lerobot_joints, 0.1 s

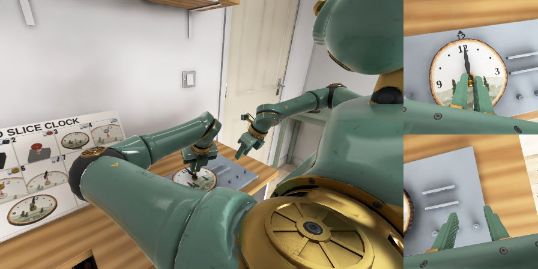R joints 108 59 -107 130 -143 86 52, 480 -234 92, 40 1 -92, 1 -100 0, 45. L joints 93 17 -88 104 -149 98 36, 520 -13 96, 37 -15 -92, -38 -93 0, 11. Torso joints 250. Base. Camera 85 354 483, 68 -61 -41, -66 -75 3
{"right_j1.pos": 107.8, "right_j2.pos": 58.6, "right_j3.pos": -106.7, "right_j4.pos": 129.9, "right_j5.pos": -143.2, "right_j6.pos": 85.8, "right_j7.pos": 51.7, "right_grip.pos": 41, "left_j1.pos": 93.3, "left_j2.pos": 16.7, "left_j3.pos": -88.3, "left_j4.pos": 103.6, "left_j5.pos": -149.2, "left_j6.pos": 97.6, "left_j7.pos": 36.2, "left_grip.pos": 10, "t1.pos": 250.3, "forward.pos": 0.0, "left.pos": 0.0, "turn_left.pos": 0.0}

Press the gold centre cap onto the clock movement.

{"right_j1.pos": 107.8, "right_j2.pos": 58.6, "right_j3.pos": -106.7, "right_j4.pos": 129.9, "right_j5.pos": -143.2, "right_j6.pos": 85.8, "right_j7.pos": 51.7, "right_grip.pos": 41, "left_j1.pos": 93.1, "left_j2.pos": 16.3, "left_j3.pos": -88.3, "left_j4.pos": 102.4, "left_j5.pos": -149.1, "left_j6.pos": 97.0, "left_j7.pos": 35.7, "left_grip.pos": 6, "t1.pos": 250.3, "forward.pos": 0.0, "left.pos": 0.0, "turn_left.pos": 0.0}
